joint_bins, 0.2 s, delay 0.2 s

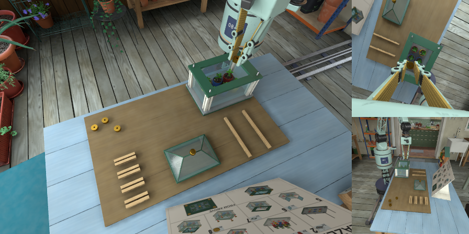R joints -23 23 123 -2 33 -145, 589 224 252, 2 -1 -100, -18 -98 1, 25. Torso joints 167. Base. Camera 1099 393 680, -37 -34 -86, -66 75 -1

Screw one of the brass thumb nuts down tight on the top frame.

117 130 134 127 119 122 3 128 128 128 128
